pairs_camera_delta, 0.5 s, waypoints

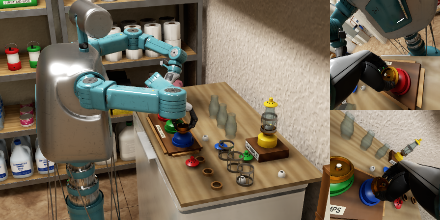R 76 62 1795, 3 90 44, 100 -1 -5, 44, tips 15 16 124, 21 75 125, 3 74 124. L 8 -37 2002, 3 90 43, 42 -40 82, 43, tips 16 -15 124, 21 -74 125, 4 -74 124. Base. Camera 957, -2 -90 -44

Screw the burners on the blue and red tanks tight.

R: position x=+1 y=+8 z=+4 rotation rx=+0.6 ry=+27.1 rz=+13.6 grip=-14 thumb thumb_x=+3 thumb_y=+34 thumb_z=-9 index index_x=-1 index_y=-22 index_z=-5 middle middle_x=+1 middle_y=-9 middle_z=-1 | L: position x=+1 y=+7 z=+5 rotation rx=+1.1 ry=+28.7 rz=+14.1 grip=-14 thumb thumb_x=+1 thumb_y=-33 thumb_z=-9 index index_x=-1 index_y=+21 index_z=-6 middle middle_x=+0 middle_y=+10 middle_z=-2 | base forward=+0 left=+0 turn_left=+0.0
